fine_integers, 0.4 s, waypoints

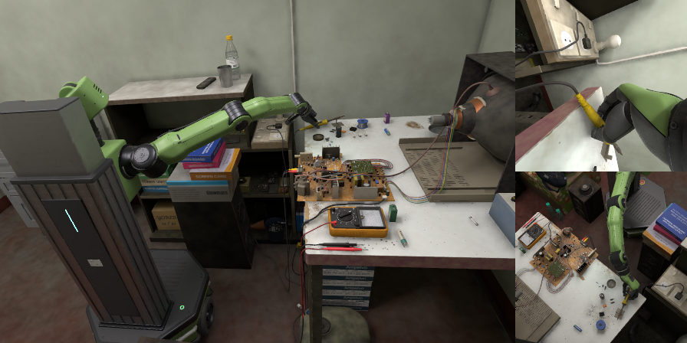R 548 -753 767, 18 -62 -76, 96 27 0, 17, tips 16 29 125, 23 60 124, 6 62 126, -10 42 59. Camera -804 -710 1380, 83 16 -53, 12 -99 -10
54778,-75257,76747,15236,20082,-5581,1743,1626,2876,12532,2252,6034,12402,608,6205,12619,-983,4155,5874

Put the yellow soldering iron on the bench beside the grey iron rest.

54696,-75432,76255,15250,20113,-5654,3625,1567,2163,12429,2372,7623,12525,609,7141,12514,-983,4054,6343
